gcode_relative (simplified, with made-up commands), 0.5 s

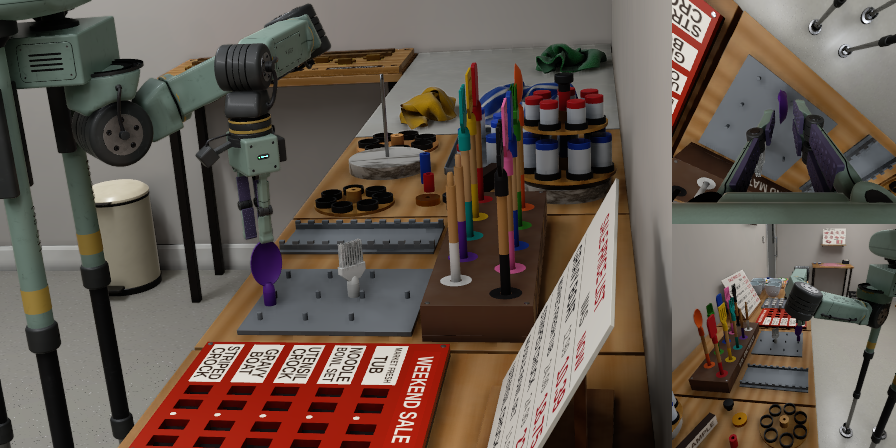R 496 -187 132, 0 0 -100, -51 86 0, 23. Base. Camera 816 -1772 655, -12 94 -31, 99 10 -8

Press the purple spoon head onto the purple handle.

G91 G1 X-0.1 Y0.1 Z-55.8
